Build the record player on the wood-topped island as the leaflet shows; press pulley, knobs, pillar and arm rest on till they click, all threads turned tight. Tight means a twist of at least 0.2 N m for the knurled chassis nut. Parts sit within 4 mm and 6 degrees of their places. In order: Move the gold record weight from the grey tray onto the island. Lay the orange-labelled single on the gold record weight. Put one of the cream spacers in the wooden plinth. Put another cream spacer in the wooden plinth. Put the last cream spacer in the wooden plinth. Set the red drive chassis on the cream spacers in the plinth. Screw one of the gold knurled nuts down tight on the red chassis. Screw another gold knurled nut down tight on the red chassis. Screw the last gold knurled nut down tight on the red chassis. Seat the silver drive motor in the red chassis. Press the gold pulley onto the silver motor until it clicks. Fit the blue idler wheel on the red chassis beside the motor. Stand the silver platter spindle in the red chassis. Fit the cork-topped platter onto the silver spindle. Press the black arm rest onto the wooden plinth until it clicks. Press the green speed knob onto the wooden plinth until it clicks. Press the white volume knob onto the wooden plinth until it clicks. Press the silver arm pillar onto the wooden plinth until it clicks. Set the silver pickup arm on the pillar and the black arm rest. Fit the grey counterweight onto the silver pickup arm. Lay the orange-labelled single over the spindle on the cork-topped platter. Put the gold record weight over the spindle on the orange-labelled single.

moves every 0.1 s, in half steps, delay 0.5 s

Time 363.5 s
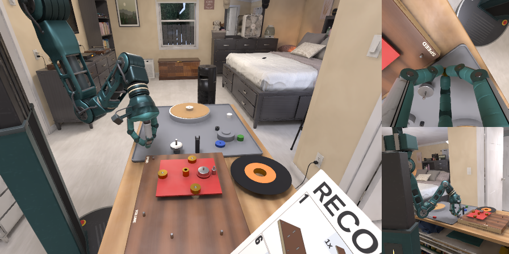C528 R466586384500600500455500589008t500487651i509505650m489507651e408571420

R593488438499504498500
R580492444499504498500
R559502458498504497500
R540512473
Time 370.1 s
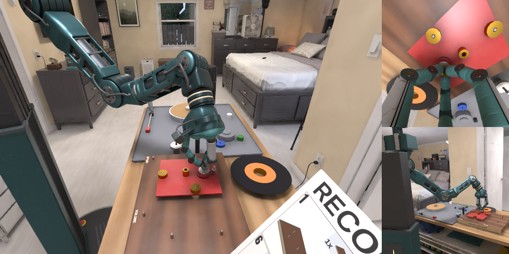C528 R507582353500600500461500592008t500487652i508505650m489507652e445547398

hold
R503504501500500500500
hold
R500500500
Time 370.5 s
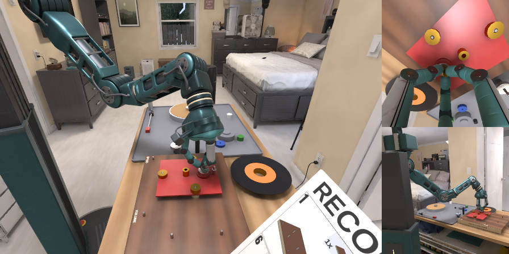C528 R506583353500600500461500592008t500487652i508505649m489507652e444548398

hold
hold
hold
hold
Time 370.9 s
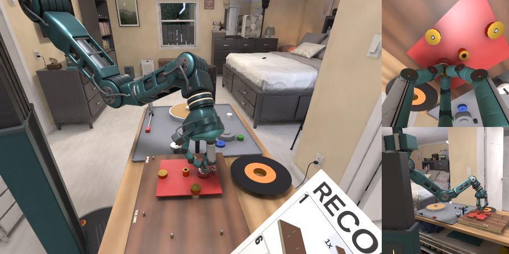C528 R506583353500600500462500592008t500487652i508505650m489507652e445547398

R501506502t500504498i492496495m506496497
R502512503500502500500t500501500i499500500m501500500
R502512503t500499500i501500500m499500500
R502510503501498502500t500498500i502501500m499501500
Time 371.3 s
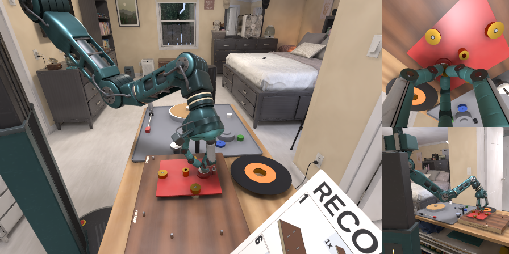C528 R506583353500600500461500592008t500487652i508505650m489507652e444548398

R503500501t500498500m498501500
R504490499t500498500i503502501m498501500
R507484500t500492500i509505502m493504500
R507484500t500493500i512507503
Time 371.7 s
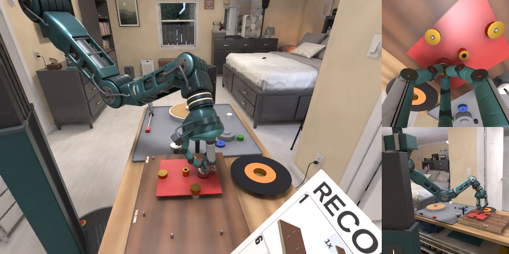C528 R506583353500600500462501593009t500486652i509505650m488507652e444548398

Ri508505502
hold
R500500500
hold
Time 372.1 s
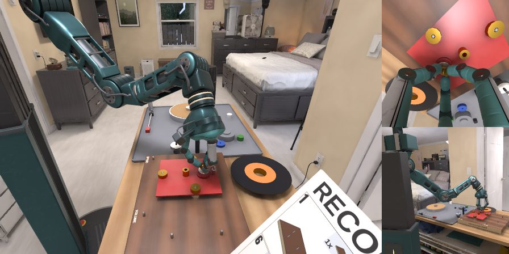C528 R507582353500600500461500592014t500483652i511506650m486508652e445547398

Rt500502500i499499500m501499500
R500500500500502500500t500505500i497498500m503498500
hold
Rt500505500i497498500m503498500
Rt500505500i497498500m503498500
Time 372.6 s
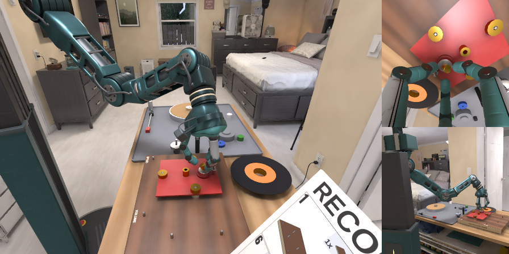C528 R508581353500600500461500592030t500477652i520512652m480512652e446546398

Rt500505500i497498500m503498500
Rt500505500i497498500m503498500
R500504500t500505500i497498500m504498500
R500508500t500505500i497498500
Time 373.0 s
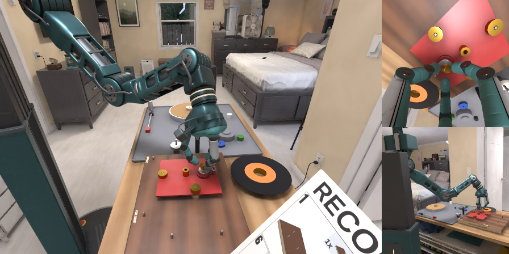C528 R508581353500600500462500592023t500482652i518510652m482510652e446546398

R498512501t500505500i497498500m504498500
R500512500t500505500i497498500m504498500
R500514500t500499500i501500500m504498500
R501518502m504498500
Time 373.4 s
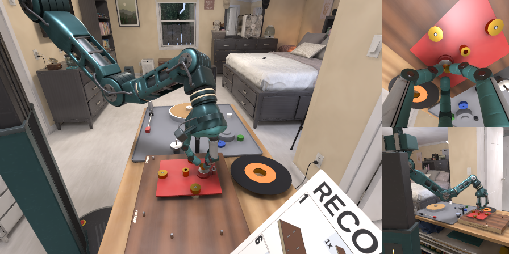C528 R508581353500600500462500592014t500488652i514508652m486508652e446546398

R499522503500498500500t500505498i495497498m504498498
R499524503t500508497i492495497m505497497
R498528501
R499534503m506497497
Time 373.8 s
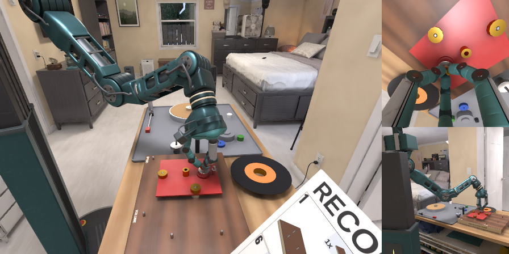C528 R508582353500600500462500592007t500492653i513507653m490506652e446546398

R504502499500500500500
R504502499
hold
Rt500504498i491495496
